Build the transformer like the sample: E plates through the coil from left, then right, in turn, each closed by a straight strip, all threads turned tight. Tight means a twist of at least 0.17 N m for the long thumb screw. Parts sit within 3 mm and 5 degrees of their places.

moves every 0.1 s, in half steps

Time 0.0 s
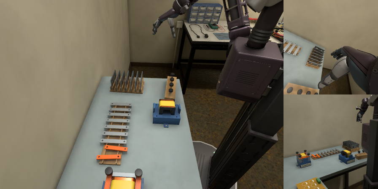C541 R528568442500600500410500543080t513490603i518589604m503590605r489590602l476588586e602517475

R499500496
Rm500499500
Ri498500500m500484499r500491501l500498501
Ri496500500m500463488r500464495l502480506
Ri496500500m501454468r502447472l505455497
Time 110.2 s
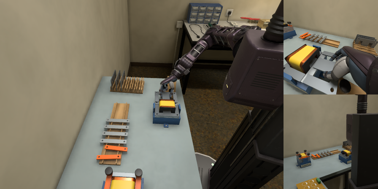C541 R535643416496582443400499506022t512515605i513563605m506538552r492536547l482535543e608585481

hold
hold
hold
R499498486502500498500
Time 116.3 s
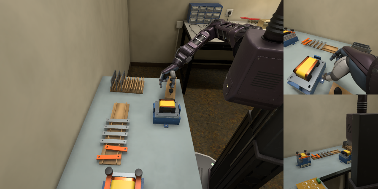C541 R535626417497582443400500505030t513510605i513568605m506536562r492533555l482533550e608576484

B538502498
B550502498
B556502498
B555502498
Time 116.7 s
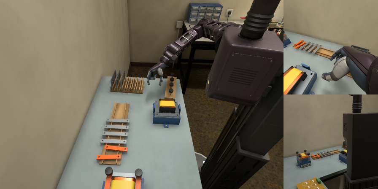C541 R516627423497582443400500506030t513510605i513568605m506536562r492533555l482533550e590576489

B548502498
B538501498
B522501499
hold
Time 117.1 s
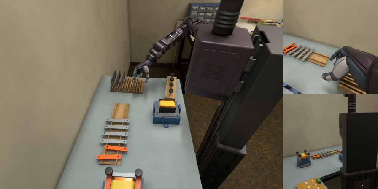C541 R500627429497582443400501506030t513510605i513568605m506536562r492533555l482533550e576576495

hold
hold
hold
hold
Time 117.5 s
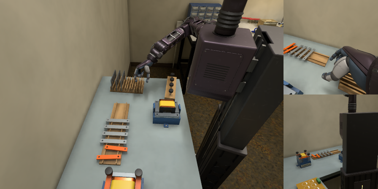C541 R502626428496582443400500506030t513510605i513568605m506536562r492533555l482533550e576576494

hold
hold
hold
R488502483504486500500t500504500i499495500
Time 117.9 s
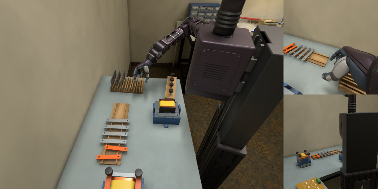C541 R501627428497582443400500506030t513510605i513568605m506536562r492533555l482533550e576576494

R472508469508470501500t500505500
R456512450512452503500i500495500
R447516441515444504500t500504500i500495500
R445516434517438506500t500504500
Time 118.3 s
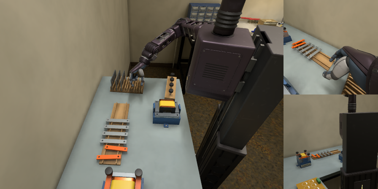C541 R494629421510586450402499478022t513515605i513562605m506536562r492533555l482533550e560578493

R447516433517436506500t500501500i500499500
R447514433515436508500t500505499i501494499m500500499
R447514433513436511500t500500499i500499500m499500500
R449516433511436513500t500506499i500494499
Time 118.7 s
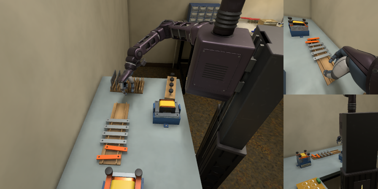C541 R484632409524591467421499439015t513519604i513558605m505536562r492533555l482533550e537578484

R451516433512436515500t500500501i500502500
R451516433510436517500t500500501i500502500
R451516433508438517500
R451516435506438515500
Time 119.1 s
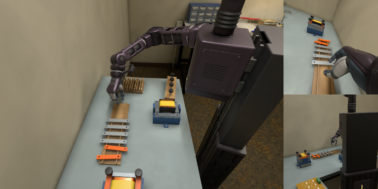C541 R474636396526595484454498411016t513519605i513559605m505536562r492533555l482533550e520583468

R453516439504440516500
R462524446504448516500e446512409
R473532457502458514500
R489544473501474510500
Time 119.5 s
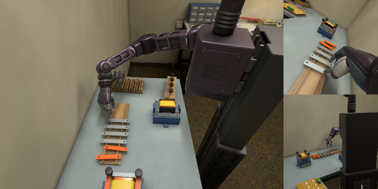C541 R466641386521598494489497401016t513519605i513559605m505536562r492533555l482533550e509586451

R500550486
R506536495
hold
hold
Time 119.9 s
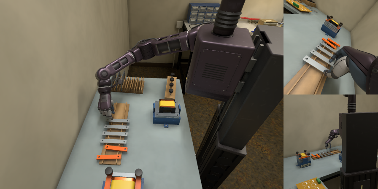C541 R466648384519598495494496400016t513519605i513559605m505536562r492533555l482533550e509591447

R502500498
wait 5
R504498498
hold
R502498500
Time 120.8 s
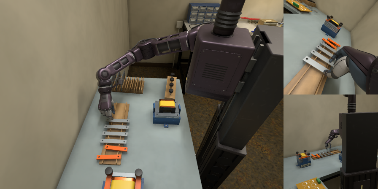C541 R466647384519598495494497400016t513519605i513559605m505536562r492533555l482533550e509591447

hold
hold
hold
R504518498500498500500
R508538497
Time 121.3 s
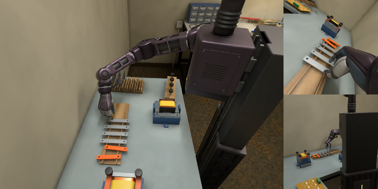C541 R466648385519598495494496400016t513519605i513559605m505536562r492533555l482533550e509591447

R510546497
R508538497
R506522495
R504510498
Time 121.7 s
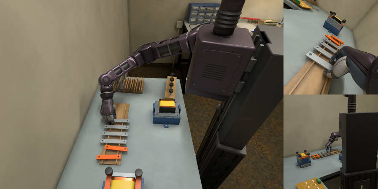C541 R468656384519598495495496400016t513519605i513559605m505536562r492533555l482533550e510596445

hold
Rt500506500i500496500
hold
R502500498t500506500i500496500
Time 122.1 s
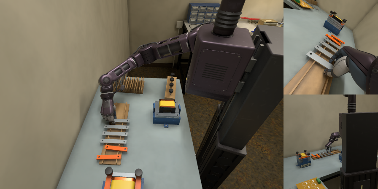C541 R468656384519598495495496400010t513523605i513557605m505536562r492533555l482533550e510596445

Rt500505500i500496500
Rt500503500i500496500
Rt500504499i500497499
Rt501509497i501492497m501500498r500501498l500500499
Rt501515495i502487496m501500497r500500497l500500498
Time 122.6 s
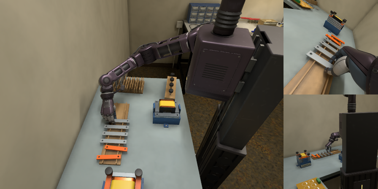C541 R468656384519598495495496400006t513527605i513555605m505536561r492534554l482533549e510596445

Rt501515495i502486496l501500498
Ri502486496m500500497r500500498l501500498
Rr500500498l501500498
Rm500500497r500500498
Rr500500498l500500498
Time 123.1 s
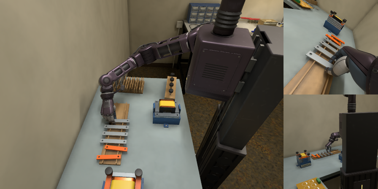C541 R468657384519598495495496400006t513527604i513555605m506536557r492534551l483533546e510596445

hold
R500494498m500500497r500500498l500500498
R500474498
R502450498e492468519
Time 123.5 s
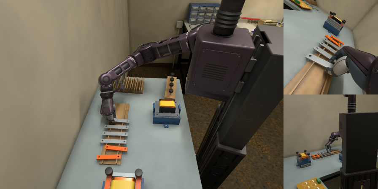C541 R467653384519598495495496400006t512527604i513555605m506536554r492533549l482533544e510595445

R502426498t502514495m500501499r500501499l500501499e491454527
R502410498e491450527
R502402498e490448523
R502400498e490446519
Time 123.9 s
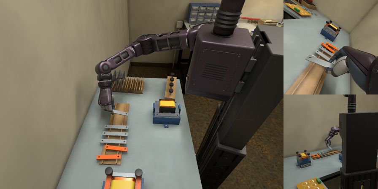C541 R468636384518598496495497400006t513527604i513555605m506537553r492534548l482534544e509586450

R502410498i502485495r499501499l500501499e492450515
R502426498
R502456498
hold
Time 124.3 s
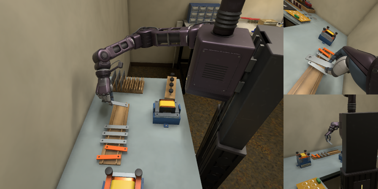C541 R468624384519598496495497400006t513527604i513555605m506537553r491535547l482535543e507578453

hold
hold
hold
R528502497500500496500
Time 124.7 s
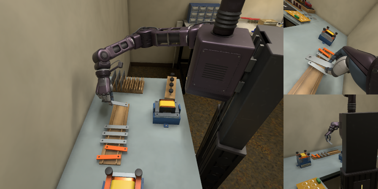C541 R468624384519598495495496400006t513527604i513555605m506537553r491535547l482535543e507578453

R556508496501500492500
R582512495501502488500
R594514496499502486500e529508543
R600516495499502486500
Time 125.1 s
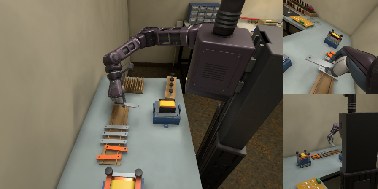C541 R484627384526596495493497400006t513527604i513555605m506537553r491535547l482535543e512579459

R602516495498502484500
R602516493500502484500
R600516495498502484500
R592524496499500486500e527516525
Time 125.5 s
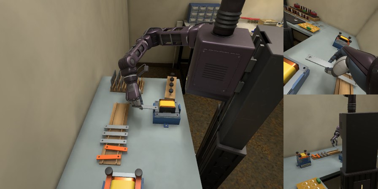C541 R504630383536593494491497400006t513527604i513555605m506537553r491535547l482535543e518582466

R580534499499500488500e524518520
R557544502501500492500
R532546503
R514530500500500498500
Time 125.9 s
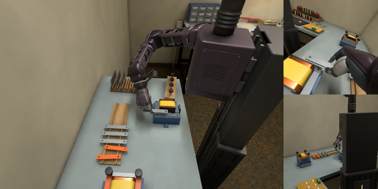C541 R514638384540591494491497400006t513527604i513555605m506537553r491535547l482535543e522586469

R504512500
hold
Rt503514496r500501500
hold
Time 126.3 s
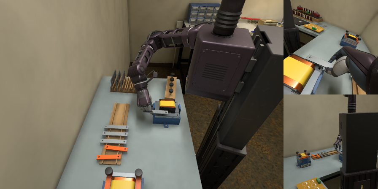C541 R515639384540591493491497400006t513527604i513555605m506537553r491536547l482535543e523587469

hold
hold
R502512500500500496500
R504526502499500494500
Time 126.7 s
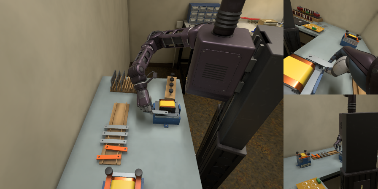C541 R515639384541591493491497400006t514527605i513555605m506537553r491536547l482535543e523588469

R506532503
R504528502502500498500t501511497i501489497
R502516500t500504499i500496499
R500506498t500499500i500501500
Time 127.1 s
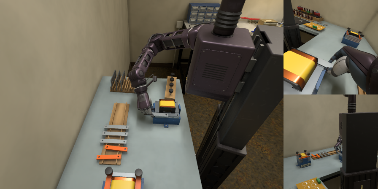C541 R515645385543590494491497400007t513526605i513555605m506537553r491536547l482535543e524591469

Rt500497500i500503500
Rt500496500i500505500
hold
Rt500497500i501500500
